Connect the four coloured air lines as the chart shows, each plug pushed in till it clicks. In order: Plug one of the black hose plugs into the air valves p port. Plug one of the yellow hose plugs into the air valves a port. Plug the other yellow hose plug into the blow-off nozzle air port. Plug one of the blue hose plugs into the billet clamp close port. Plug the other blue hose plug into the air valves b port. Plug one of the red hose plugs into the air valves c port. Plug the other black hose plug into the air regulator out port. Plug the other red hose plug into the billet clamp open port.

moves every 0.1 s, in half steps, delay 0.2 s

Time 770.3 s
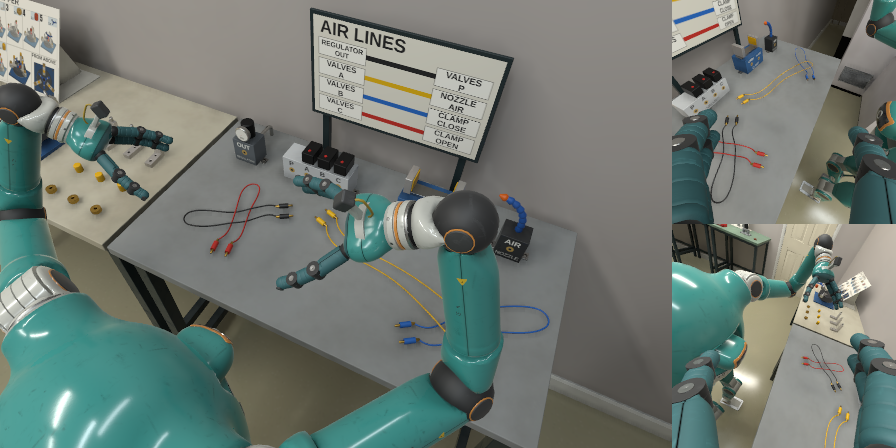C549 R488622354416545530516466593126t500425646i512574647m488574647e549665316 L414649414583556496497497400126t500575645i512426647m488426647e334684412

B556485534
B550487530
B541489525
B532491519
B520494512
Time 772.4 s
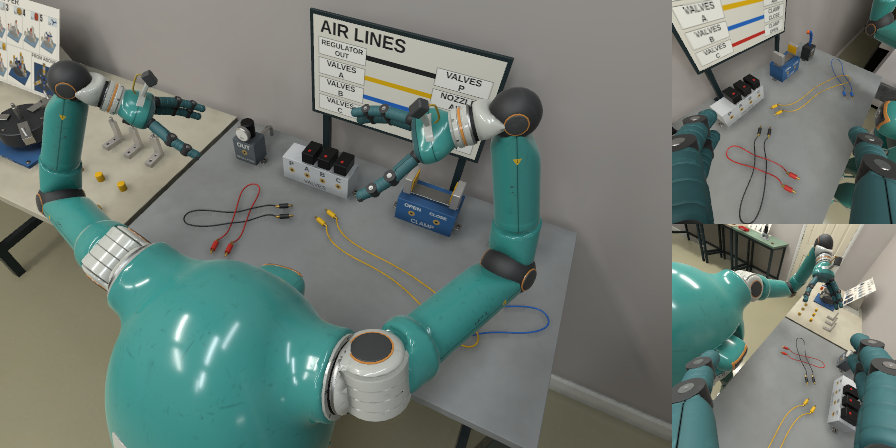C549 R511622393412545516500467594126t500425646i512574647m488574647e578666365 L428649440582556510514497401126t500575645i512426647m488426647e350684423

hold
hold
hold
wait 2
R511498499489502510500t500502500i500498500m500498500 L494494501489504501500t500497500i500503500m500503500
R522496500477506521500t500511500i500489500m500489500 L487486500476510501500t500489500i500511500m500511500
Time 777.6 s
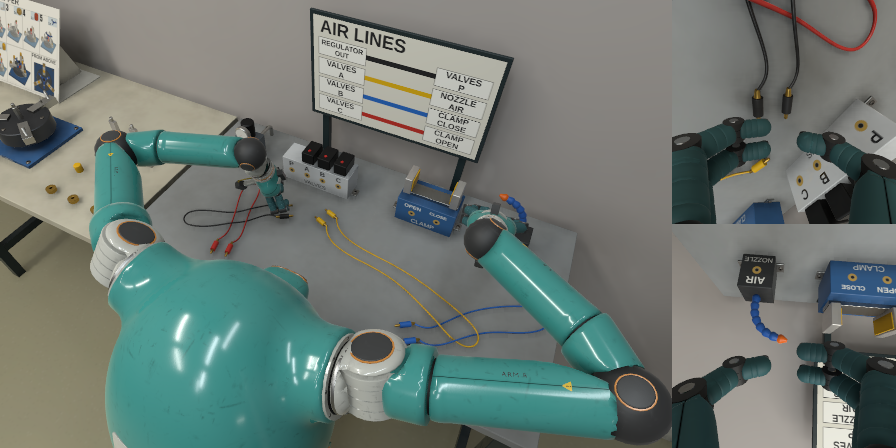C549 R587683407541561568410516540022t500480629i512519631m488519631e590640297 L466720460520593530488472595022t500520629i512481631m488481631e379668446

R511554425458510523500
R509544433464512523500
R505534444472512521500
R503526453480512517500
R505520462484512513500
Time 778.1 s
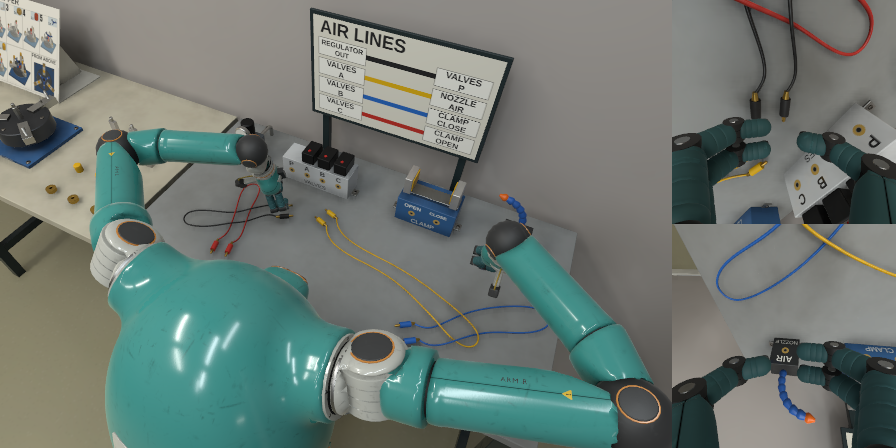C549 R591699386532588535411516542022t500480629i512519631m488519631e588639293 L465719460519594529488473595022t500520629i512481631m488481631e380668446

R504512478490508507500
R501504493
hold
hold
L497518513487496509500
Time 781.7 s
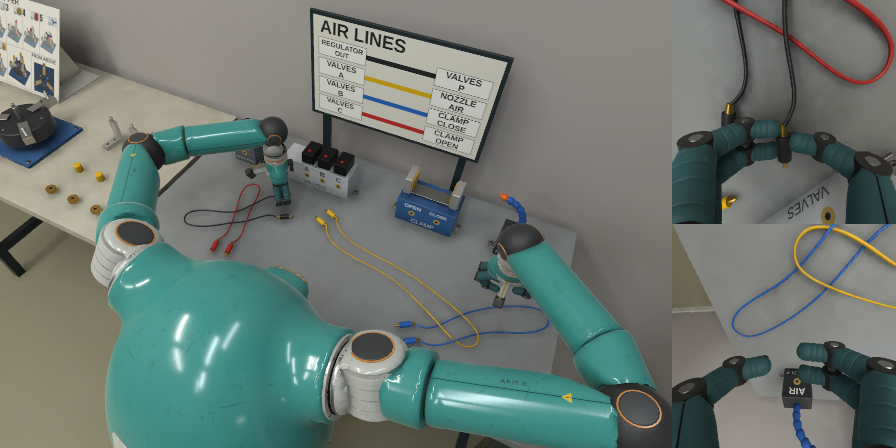C549 R592703378525594521413513547022t500480629i512519631m488519631e587638292 L464728469500600501473499596006t500512628i512490629m488489630e391672449

L496484513507446492500
L497496520499444494500
L501506524492446497500
L505514527487454502500
L507518528487464502500
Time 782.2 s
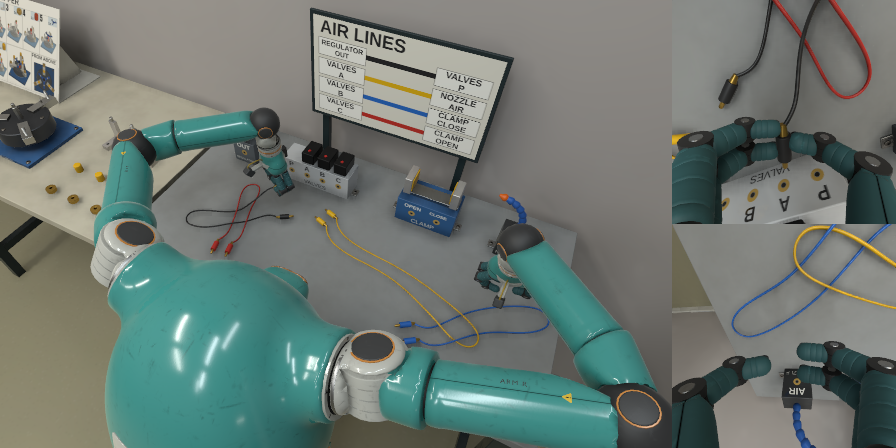C549 R592703378525594521413513547022t500480629i512519631m488519631e587638292 L463721472505599509437496578006t500512628i512490629m488489630e387669448

L507520528490474503500
L508520525495486503500
L507516519
L505510509
hold
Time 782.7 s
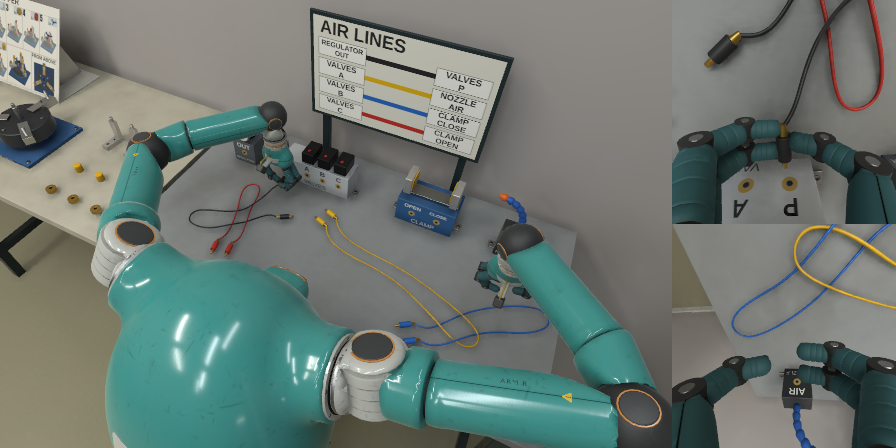C549 R592703378525594521413513547022t500480629i512519631m488519631e587638292 L464726479502600500417501555006t500512628i512490629m488489630e395672450

hold
hold
L502502513502500499500
L506504524505500497500
L507504523
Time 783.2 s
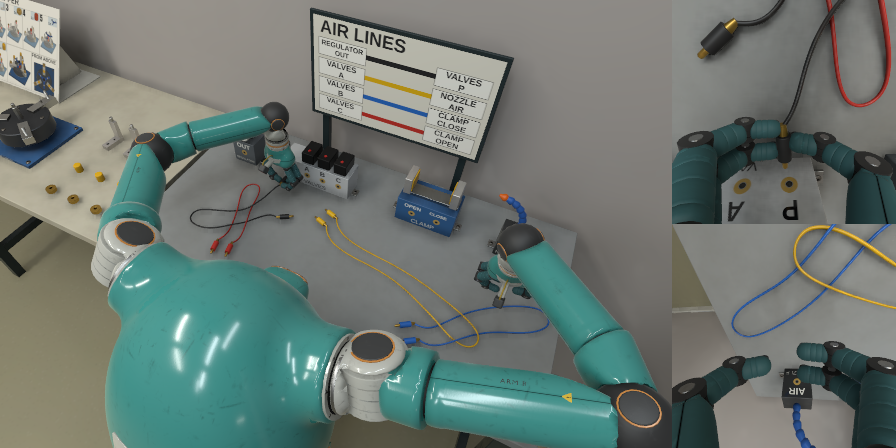C549 R592703378525594521413513547022t500480629i512519631m488519631e587638292 L465727480502600501417501555006t500512628i512490629m488489630e396673450

L508502516
L507500514
L506500512
L506498512
L507498514
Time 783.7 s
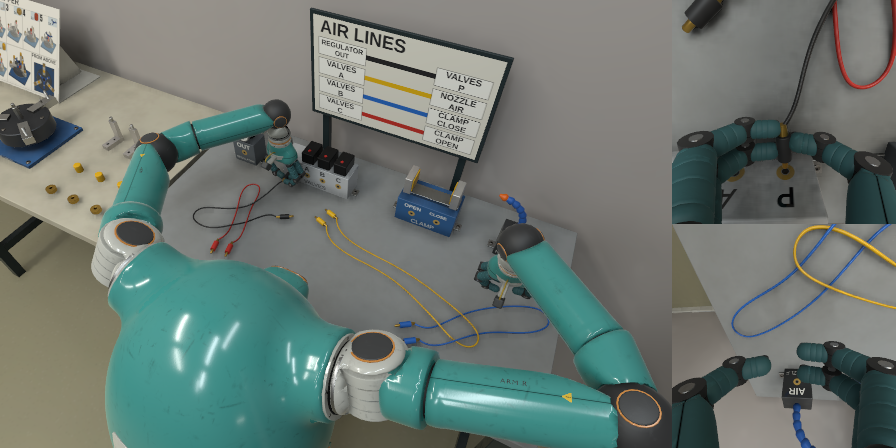C549 R592703378525594521413513547022t500480629i512519631m488519631e587638292 L467728485503600503417501555006t500512628i512490629m488489630e398673450

L508498516
L509498518
L509498518
L510496520502498499500
L511496521
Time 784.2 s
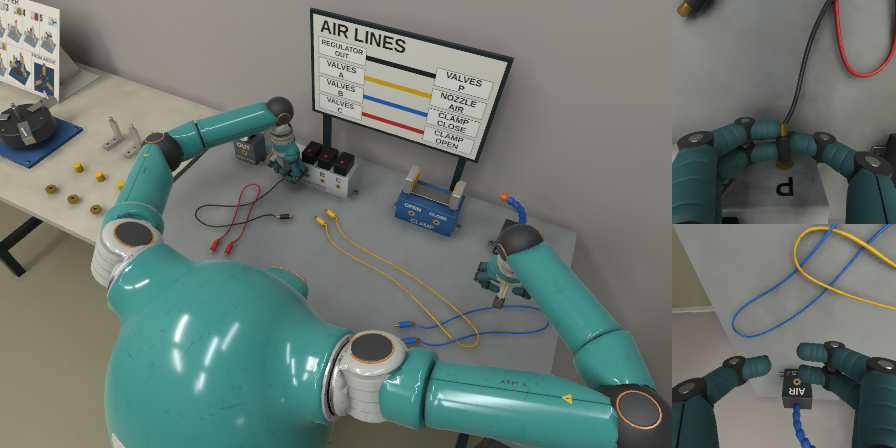C549 R592703377525594521413513547022t500480629i512519631m488519631e587638292 L468727488503600502417501556006t500512628i512490630m488489630e401673450

L511498521
hold
hold
L506498512
L504500507
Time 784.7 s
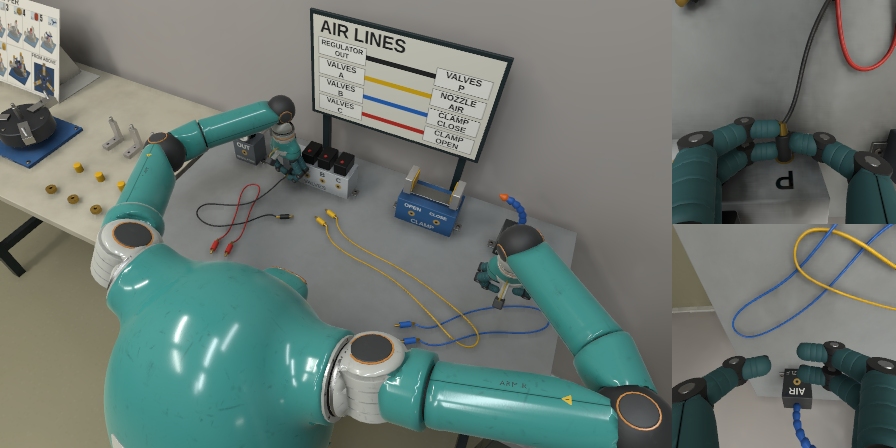C549 R592703377525594522413513547022t500480629i512519631m488519631e587638292 L469727489502600503417501555006t500512628i512489630m488489630e403673451

L502500504
L500502500
L499502498
L499502498
hold
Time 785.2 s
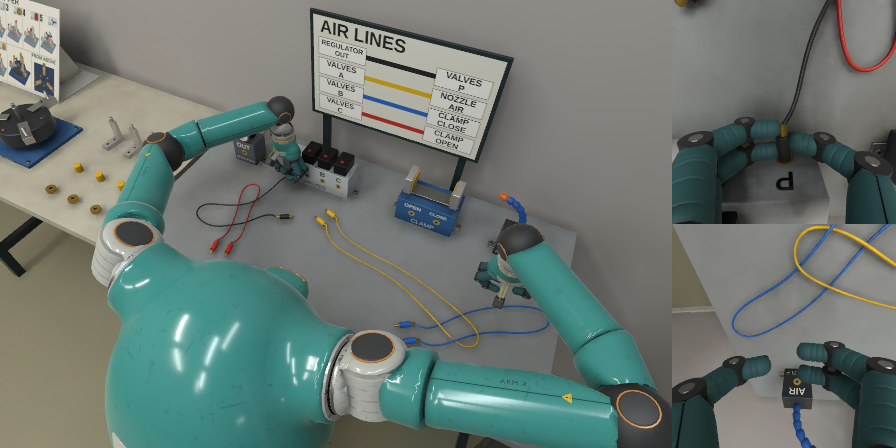C549 R592703378525594521413513547022t500480629i512519631m488519631e587638292 L469727489503600504416501555006t500512628i512490630m488489630e402673451

hold
Lt500486491i500512493m500513493
Lt500494496i500504497m500505497
Lt500505501i500495500m500496500
Lt500508502i500491501m500492501
Lt500509502i500491501m500492500
hold
Lt500502500i500498500m500498500
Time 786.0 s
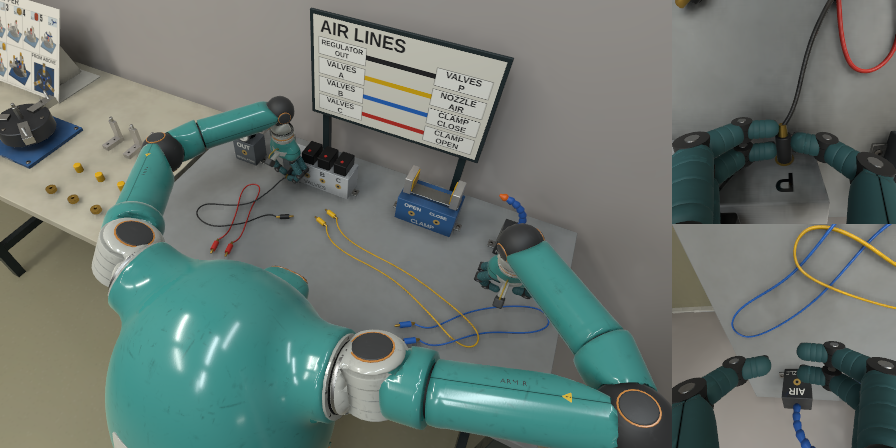C549 R592703378525594521413513547022t500480629i512519631m488519631e588638292 L468727488503600503416501555012t500516629i512486630m488486630e401673450

hold
L499490498
L496472496
L498458487502498499500
L503458474507490496500e479476499
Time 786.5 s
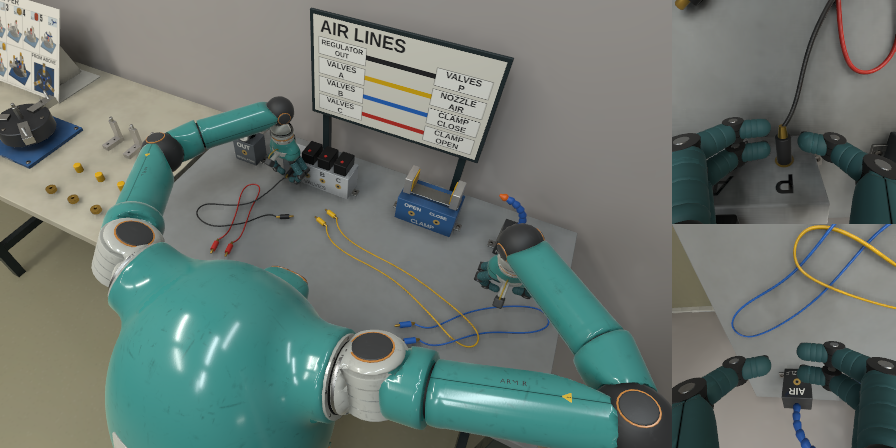C549 R592703378525594521413513547022t500480629i512519631m488519631e587638292 L468727488503600503416501555023t500521629i512480630m488480630e401673450

L508468462513480491500
L512476458520470483500
L518486451522460478500
L521488449522456473500
L525494447512452471500
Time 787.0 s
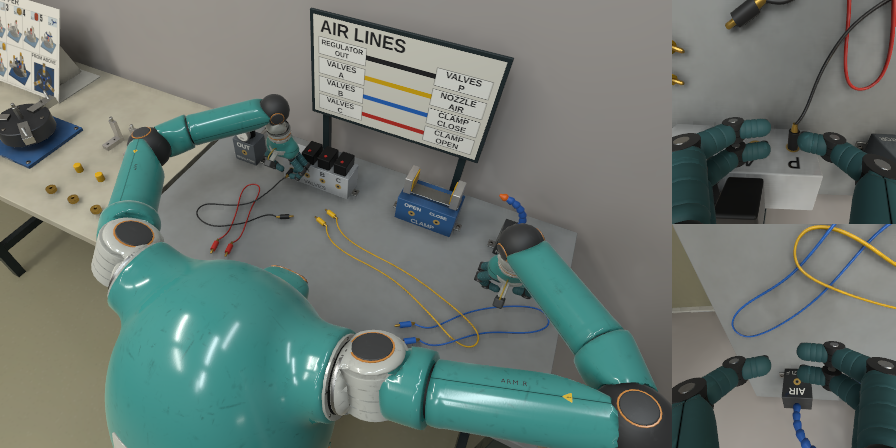C549 R592703378525594521413513547022t500480629i512519631m488519631e588638292 L469718481509599514410502543023t500521629i512480630m488481630e394669450

L528496445502448472500
L532500443492446475500
L535502444486446478500
L533508445483446480500
L534510447481446480500
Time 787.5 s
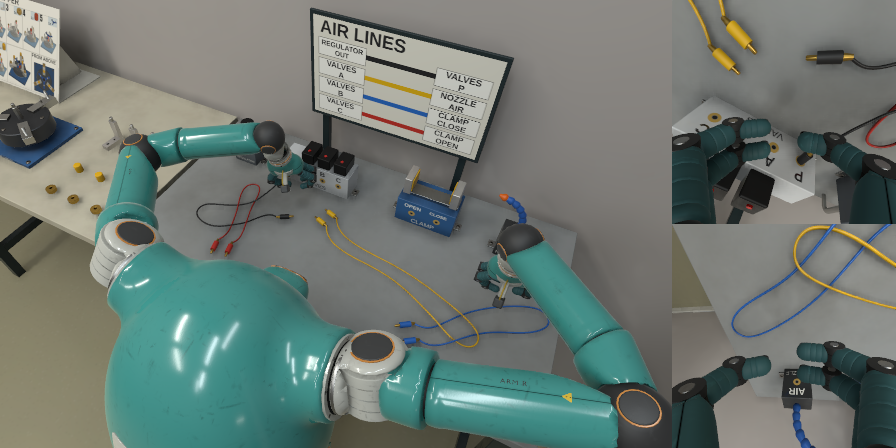C549 R592703378525594521413513547022t500480629i512519631m488519631e587638292 L476716467521593529402522500023t500521629i512480630m488481630e390673449

L534512452481448480500
L532516457484452481500
L527520464487458484500
L524522472489464488500
L520524483491476491500
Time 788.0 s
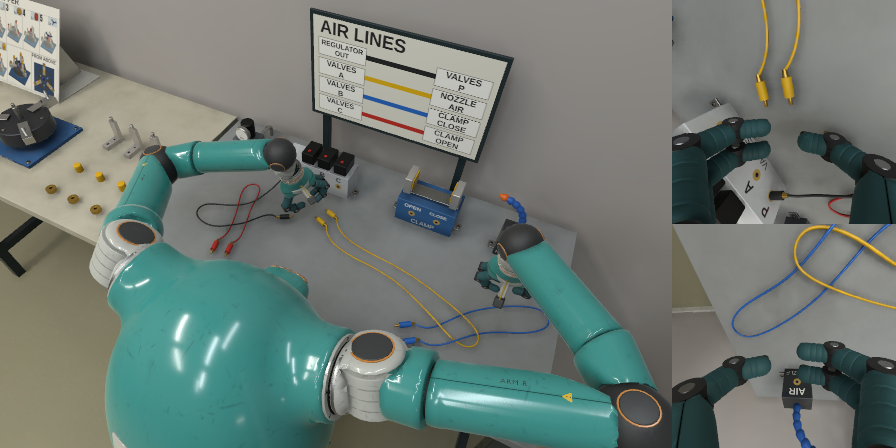C549 R592703378525594521413513547022t500480629i512519631m488519631e587638292 L485719453525593526420535451023t500521629i512480630m488481630e399682448

L514526493496488496500
L508518498
L504508498
hold
hold
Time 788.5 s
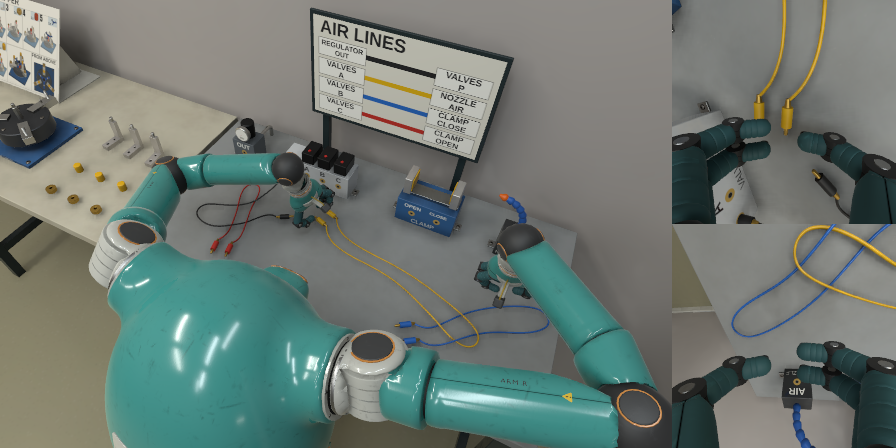C549 R592703378525594521413513547022t500480629i512519631m488519631e588638292 L490724449526593525433536435023t500521629i512480630m488481630e403688447

hold
L504510500487498513500
L511520499474496524500
L515522499472494528500
L513524498475494526500
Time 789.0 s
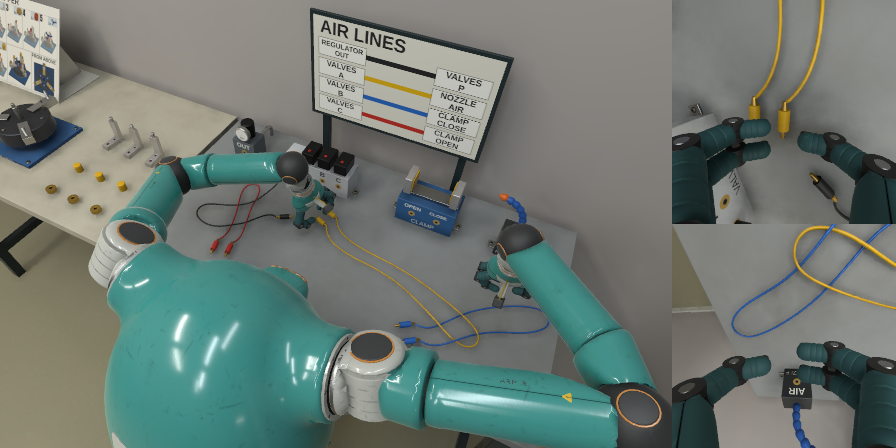C549 R592703378525594521413513547022t500480629i512519631m488519631e588638292 L490726449520596519432528432023t500521629i512480630m488481630e405688447

L510524497480496522500
L505524497485496514500
L498522496493494508500
L490518494497492504500e495504498
L489516492500490500500e488504499
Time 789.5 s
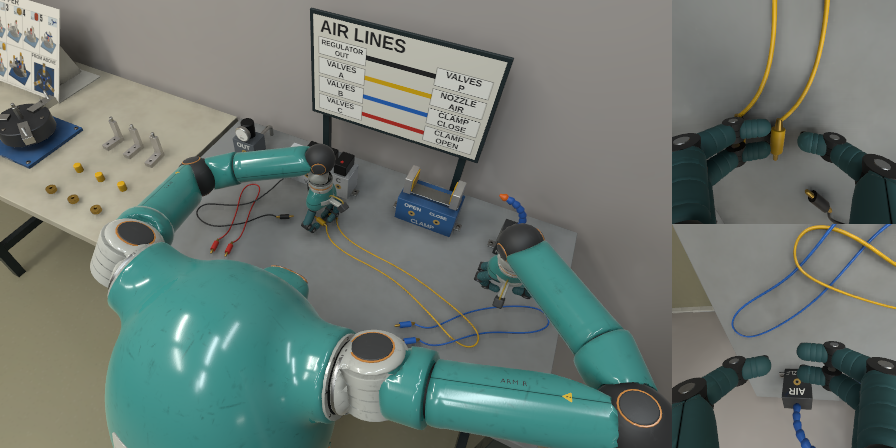C549 R592703378525594521413513547022t500480629i512519631m488519631e588638292 L493733448501600500433501426023t500521629i512480630m488481630e419688446

L491512496500488500500t500495500i500504500m500504500
L495508498t500494500i500505500m500505500
hold
Li500504501m500504501
Lt500498501i500504501m500504501
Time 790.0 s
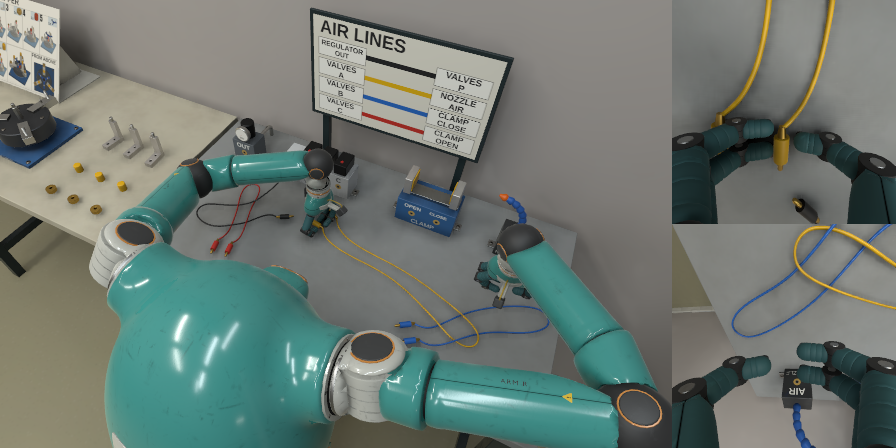C549 R592703378525594521413513547022t500480629i512519631m488519631e587638292 L491735446500600500438500421015t500516629i512484630m488484630e417689446

Li500504501m500504501
Lt500502500i500505500m500499500
Li500505500m500499500
Lt500501500i500501500m500501500
Lt500497500m500502500
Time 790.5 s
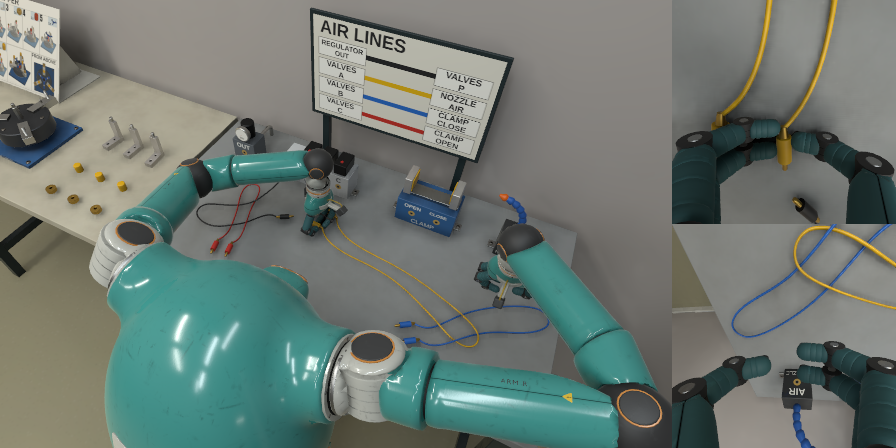C549 R592703378525594521413513547022t500480629i512519631m488519631e588638292 L491735446500600500438500421010t500515629i512489630m488487630e417689446

Lt500495498i500500499m500504499
Lt500494498i500501499m500504499
Li500502499
Li500503499m500504499
hold
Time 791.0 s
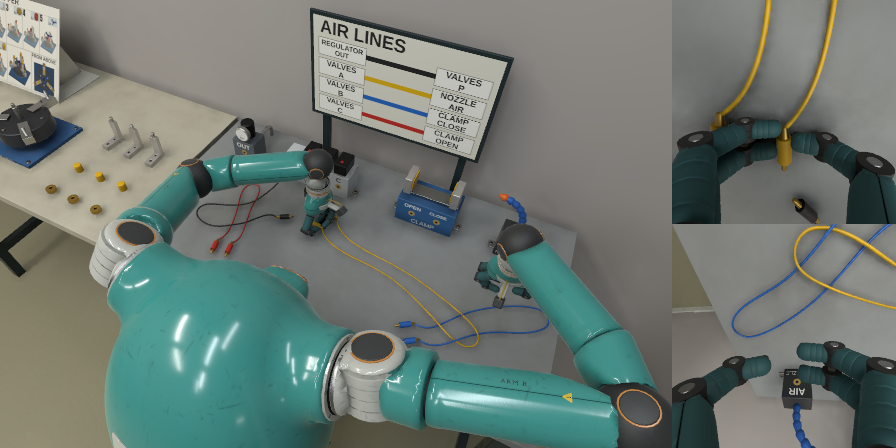C549 R592703378525594521413513547022t500480629i512519631m488519631e588638292 L491735446500600500438500421008t500514628i512490630m488488630e417689446

hold
L500494500
L500484500t500492496i500507497m500508497e497480508
L501472502t500486491i500512493m500513493e497464513
L500464500501502497500t500483489i500514492m500515492e496466511
L496460504504506496500
L489460510509514491500m500515492
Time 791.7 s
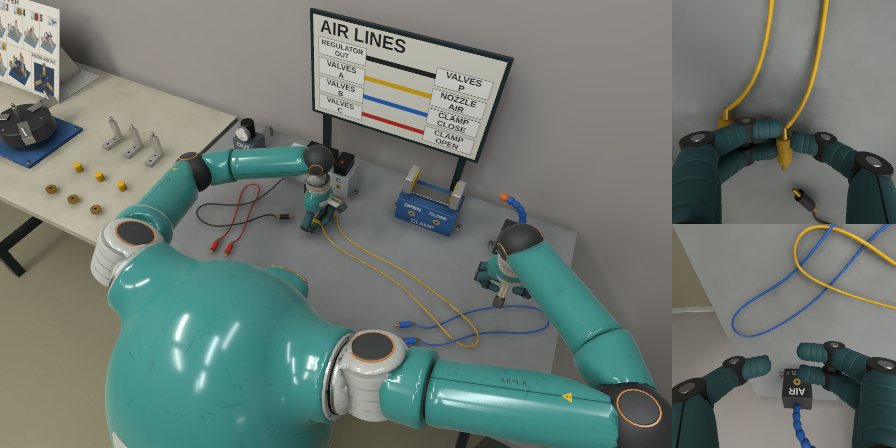C549 R592703378525594521413513547022t500480629i512519631m488519631e587638292 L491731446500600500438500421006t500513628i512491630m488489630e417685448

L484468517518528486500
L479478520527540482500
L475484522531546482500
L475488526532548488500
L475492531529552496500
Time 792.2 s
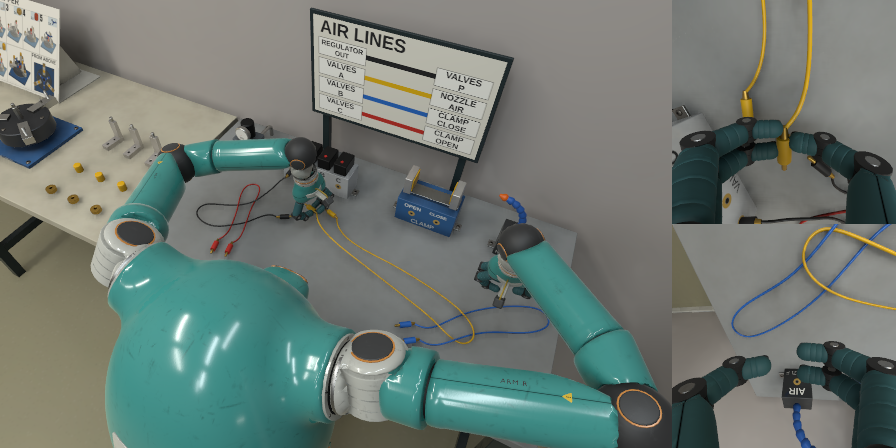C549 R592703378525594521413512547022t500480629i512519631m488519631e587638292 L487723450514598515423520440005t500513628i512491629m488489630e408680449

L476494532525556505500
L475498535521556514500
L476502537517556520500
L478504536510554529500
L482504536502550535500
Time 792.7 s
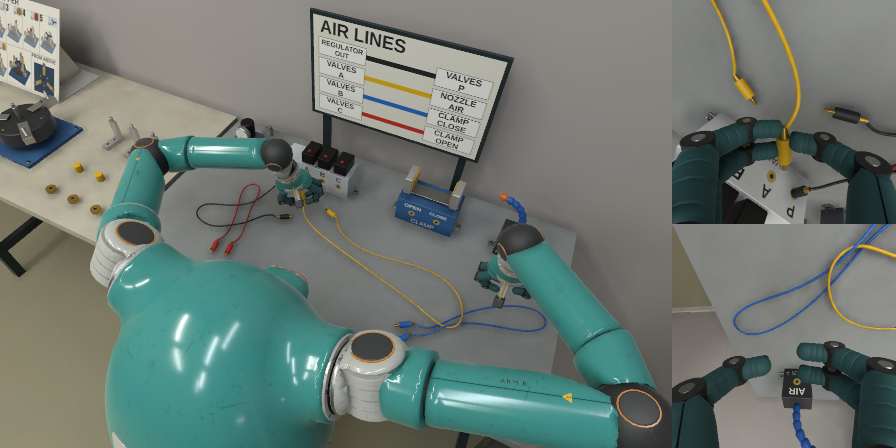C549 R592703378525594521413513547022t500480629i512519631m488519631e587638292 L481721459522594527404526490005t500513628i512491629m488489630e394676449

L487506536493546539500
L489508535490542541500
L492510533487536540500
L495512530485532537500
L498512528483526529500
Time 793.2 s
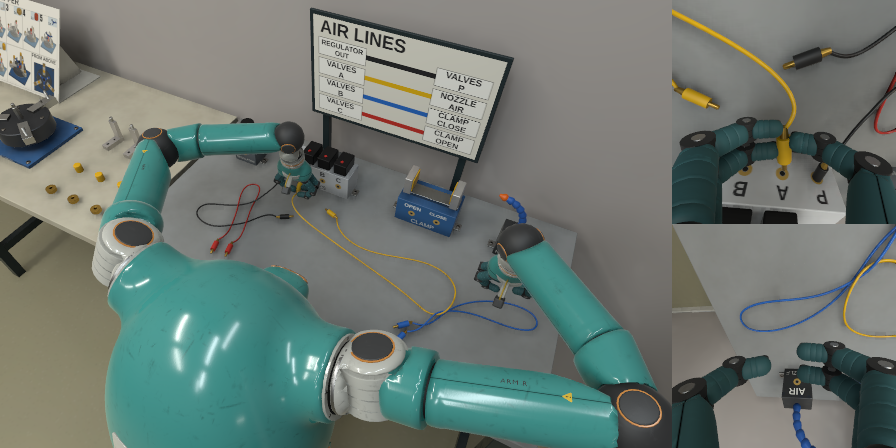C549 R592703378525594521413513547022t500480629i512519631m488519631e587638292 L476723469501598519406494533005t500513628i512491629m488489630e400670451

L499514525487520522500
L503514523493510513500
L505514518498504505500
L504508512
hold
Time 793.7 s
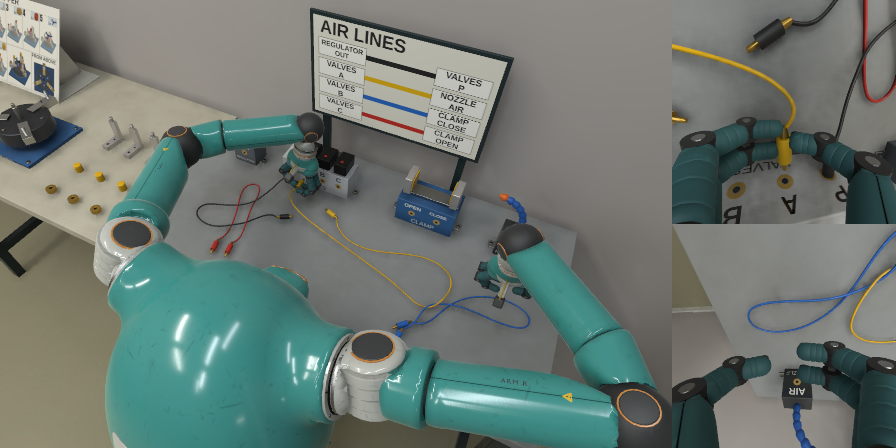C549 R592703378525594521413513547022t500480629i512519631m488519631e588638292 L476726475483598509416481550005t500513628i512491629m488489630e413669451

hold
hold
L502500508502500499500
L505500515505500497500
L508500516
L506500512
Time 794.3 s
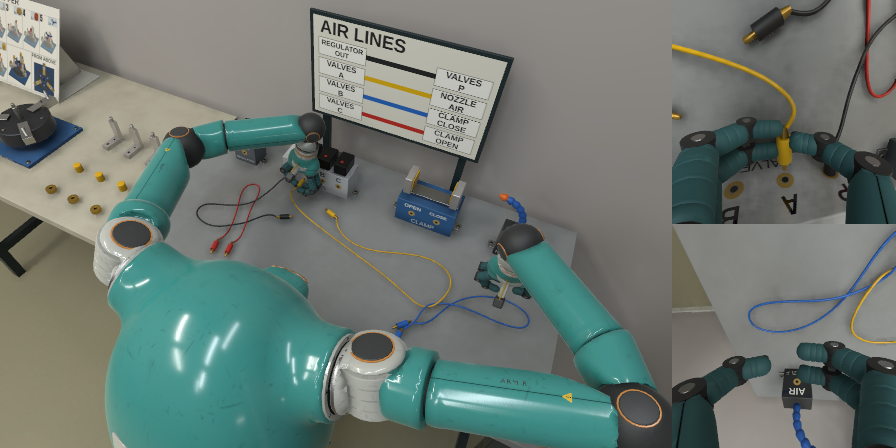C549 R592703378525594521413513547022t500480629i512519631m488519631e587638292 L476727477483598510416480550005t500513628i512491629m488489630e414669451

L506500512
L506498512
L507498514
L508498516
L509498518
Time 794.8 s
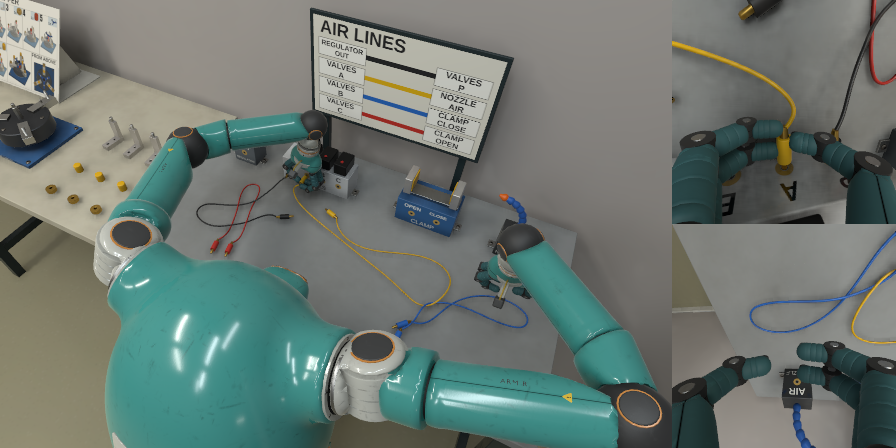C549 R592703378525594521413513547022t500480629i512519631m488519631e587638292 L478727480484598511416480550005t500513628i512491630m488489630e417669451

L509498518
L510498520
L511498521
L509498518
hold
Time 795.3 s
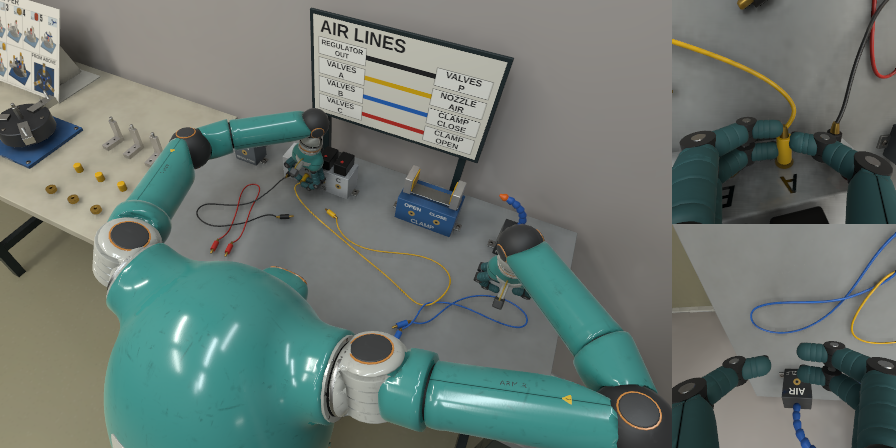C549 R592703377525594522413513547022t500480629i512519631m488519631e587638292 L479727482484598511416480550005t500513629i512491629m488489630e419669450

L505498511
L502500504
L500500500
L499502498
L499502498
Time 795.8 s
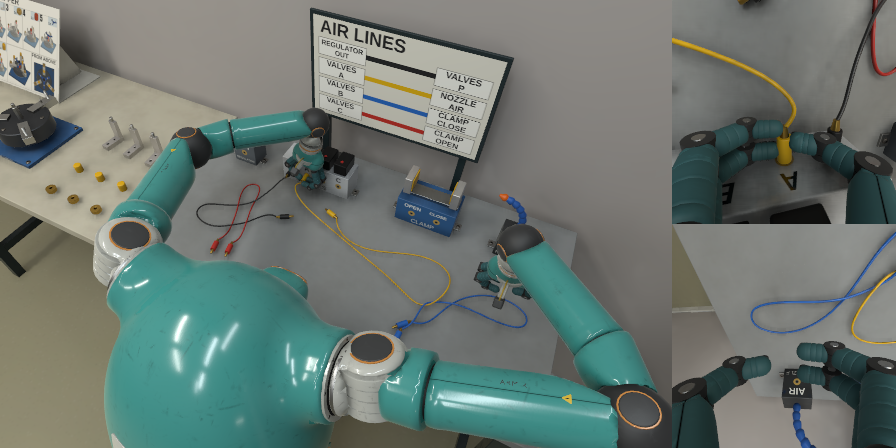C549 R592703378525594521413513547022t500480629i512519631m488519631e587638292 L479727482484598512416480550005t500513629i512491629m488489630e419669451

L498502496
hold
hold
hold
R483500511 Lt500485490i500512493m500513492
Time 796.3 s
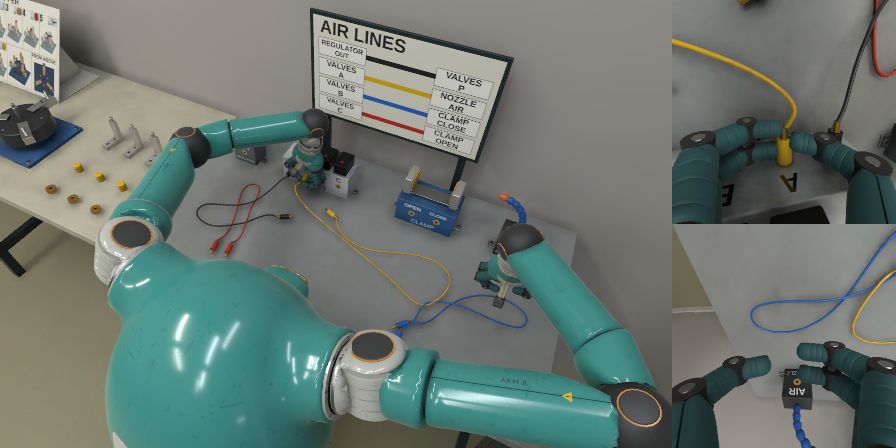C549 R592703378525594521413513547022t500480629i512519631m488519631e588638292 L479727482484598512416480550005t500513629i512491629m488489630e418669451

R466500526 Lt500494495i500503497m500505496
R448502540498498501500 Lt500504500i500493500m500495499
R434502551498492501500 Lt500508502i500490501m500492500
R419504561497484499500 Lt500508502i500489501m500492500
R411504568499476498500e514522598 L499496498i500493501m500494501
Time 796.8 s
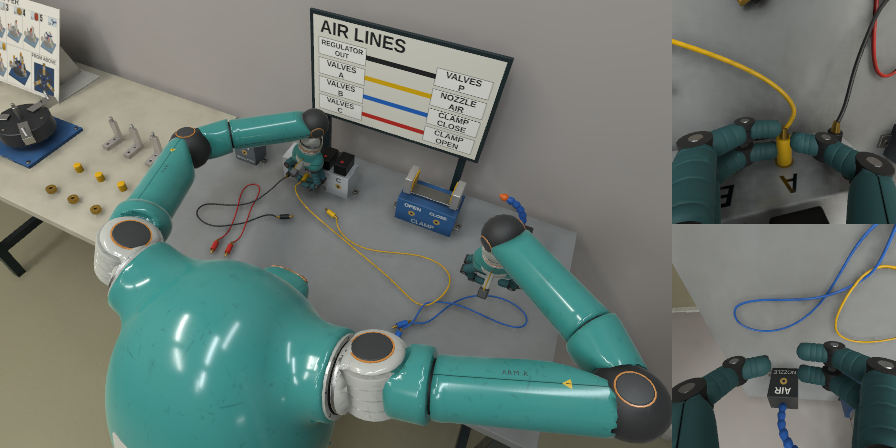C549 R584704384525595521412512546022t500480629i512519631m488519631e590641298 L479727482484598512416480550009t500514628i512488629m488487630e418669451

R409506568500470500500e505518598 L503480496t500502500i500498501m500498501
R409508568502466504500e498516593 L502462490
R409510568503464505500e494522590 L488456486504500494500i500501500
R409510569504464504500e489524589 L470462481508500485500e433478505
R409510569505462502500 L453468483514500475500
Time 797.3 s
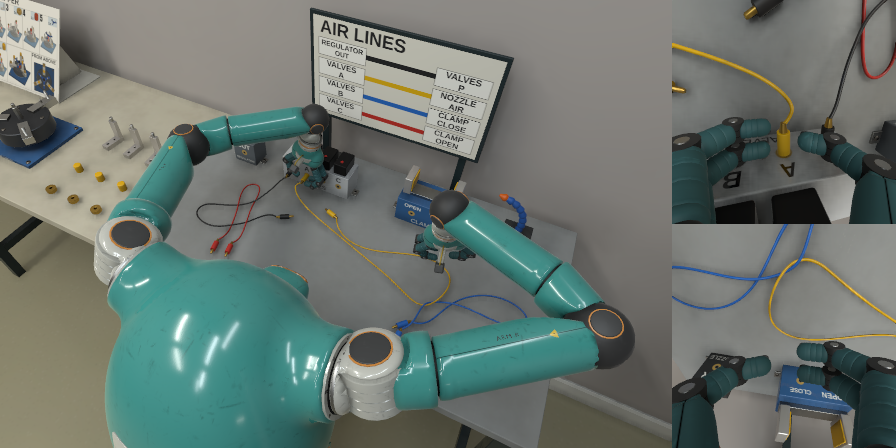C549 R560705403518595527403512523022t500480629i512519631m488519631e593646324 L479722480484598512416480550023t500521630i512481631m488480631e417667451

R409508569504462498500 L441470485520502465500
R411516568503460496500 L428480483522502464500
R411514568503460496500 L418478483520502469500
R414514568504460496500 L405478485512500485500
R414516568504460496500e451512581 L393478485506498499500
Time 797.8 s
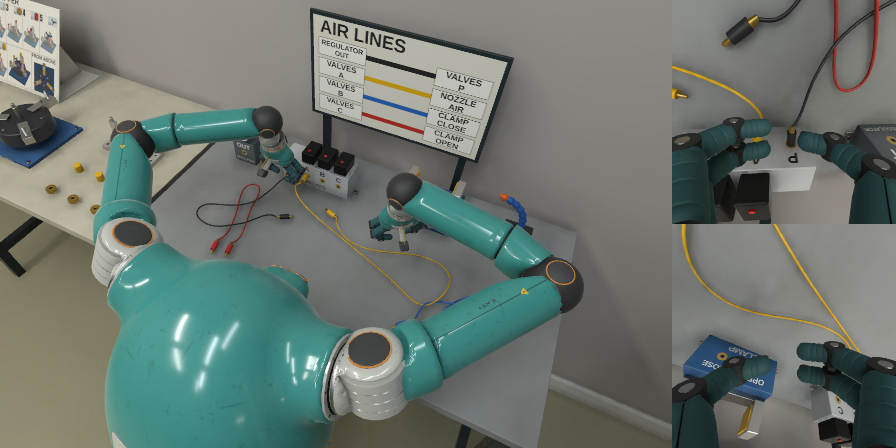C549 R536709422507594533402512487022t500480629i512519631m488519631e587653349 L464714476510595528413495549023t500521630i512481631m488481631e388663449

R415518568506460495500 L387478485502496508500
R415520568507460492500 L387480485499494512500
R421522565507460492500 L393482489497494513500
R428524561507464492500 L401484490498496510500
R446524552504470491500 L414486490499498507500
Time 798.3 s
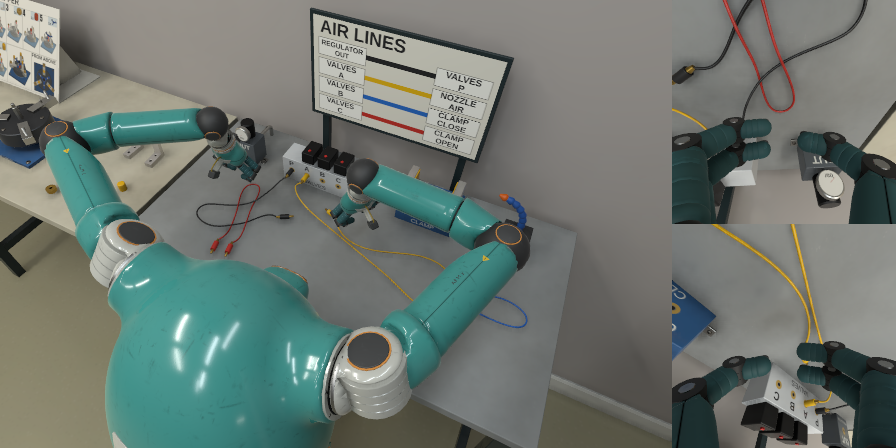C549 R512713440499592538414519453022t500480629i512519631m488519631e574657370 L435708473508594534411491546023t500521630i512481631m488481631e360654435

R457522544504476491500 L430486491
R473522531 L450488494499498503500
R486520521502496499500 L466492495
R495514512 L483496497
hold
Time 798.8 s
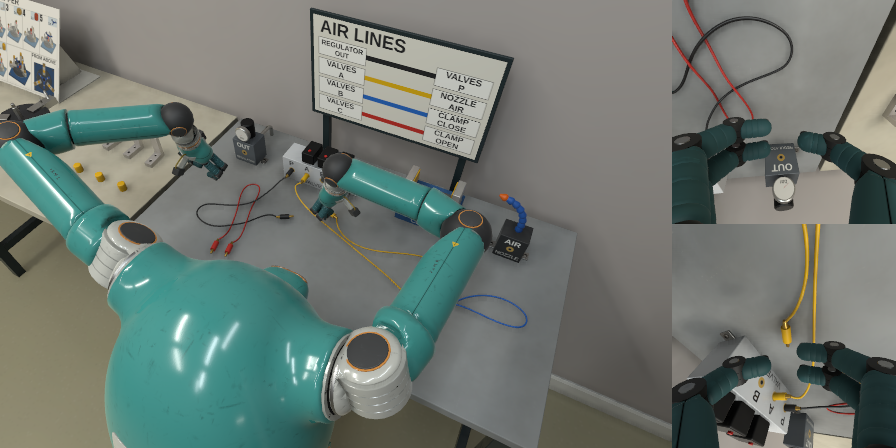C549 R500720452497591540427525437022t500480629i512519631m488519631e561661382 L416705470503594533411487544023t500521630i512481631m488481631e348642420

hold
hold
R504514507481500498500
R507530514460498496500
R504536516455498496500
R503536514460498496500
